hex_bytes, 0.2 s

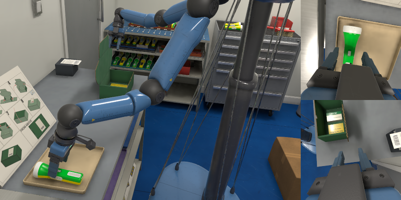R -192 556 1680, -12 82 -56, -99 -8 11, 44. L -273 680 731, -27 96 5, 19 0 98, 70. Base. Camera 744, 3 48 88, 100 -7 0

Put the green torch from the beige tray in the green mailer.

80080080080080080088278D7D491482F81E78A60C800800800
